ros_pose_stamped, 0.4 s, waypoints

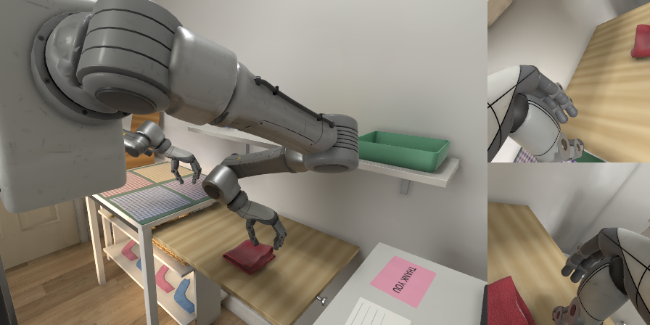R 514 -113 837, 15 -6 -99, 58 -80 14, 43, tips 14 21 134, 25 80 135, 7 80 135, -11 81 132. L 533 304 911, 18 0 -98, -75 65 -14, 31, tips 15 -27 134, 25 -74 136, 6 -74 136, -12 -75 132. Base. Camera -69 -563 1299, 70 66 -29, 69 -72 2
right_pose: {position: {x: 0.5140, y: -0.1132, z: 0.8370}, orientation: {x: 0.948, y: 0.309, z: 0.059, w: 0.053}}
right_gripper: {position: 0.0427}
right_thumb: {thumb_x: 0.0137, thumb_y: 0.0211, thumb_z: 0.1341}
right_index: {index_x: 0.0248, index_y: 0.0800, index_z: 0.1354}
right_middle: {middle_x: 0.0069, middle_y: 0.0801, middle_z: 0.1355}
right_ring: {ring_x: -0.0114, ring_y: 0.0808, ring_z: 0.1316}
left_pose: {position: {x: 0.5327, y: 0.3045, z: 0.9113}, orientation: {x: -0.419, y: 0.903, z: -0.038, w: 0.081}}
left_gripper: {position: 0.0311}
left_thumb: {thumb_x: 0.0147, thumb_y: -0.0270, thumb_z: 0.1342}
left_index: {index_x: 0.0250, index_y: -0.0741, index_z: 0.1358}
left_middle: {middle_x: 0.0065, middle_y: -0.0744, middle_z: 0.1356}
left_ring: {ring_x: -0.0118, ring_y: -0.0751, ring_z: 0.1318}
base: {forward: 0.0000, left: 0.0000, turn_left: 0.000}

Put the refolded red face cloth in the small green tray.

right_pose: {position: {x: 0.5275, y: -0.0273, z: 0.8102}, orientation: {x: 0.992, y: 0.084, z: 0.045, w: 0.080}}
right_gripper: {position: 0.0429}
right_thumb: {thumb_x: 0.0142, thumb_y: 0.0207, thumb_z: 0.1341}
right_index: {index_x: 0.0247, index_y: 0.0801, index_z: 0.1353}
right_middle: {middle_x: 0.0068, middle_y: 0.0796, middle_z: 0.1354}
right_ring: {ring_x: -0.0114, ring_y: 0.0809, ring_z: 0.1316}
left_pose: {position: {x: 0.5329, y: 0.3047, z: 0.9110}, orientation: {x: -0.419, y: 0.903, z: -0.038, w: 0.081}}
left_gripper: {position: 0.0310}
left_thumb: {thumb_x: 0.0142, thumb_y: -0.0272, thumb_z: 0.1342}
